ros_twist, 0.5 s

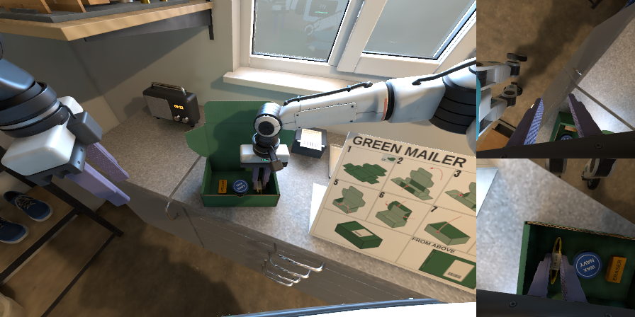R 463 -104 28, 0 0 -100, 7 100 0, 18. L 358 219 214, 5 -7 -100, 94 34 3, 50. Base. Head -5 47. Camera 150 -7 502, 68 -6 -73, -8 -100 0

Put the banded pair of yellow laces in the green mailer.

right_twist: {linear: {x: 0.000, y: 0.001, z: -0.018}, angular: {x: 0.01, y: 0.00, z: 0.01}}
right_gripper: {position: 0.030}
left_twist: {linear: {x: 0.000, y: 0.000, z: 0.000}, angular: {x: 0.00, y: 0.00, z: 0.00}}
left_gripper: {position: 0.050}
cmd_vel: {linear: {x: 0.000, y: 0.000}, angular: {z: 0.000}}
head: {pan: 0.00, tilt: 0.00}
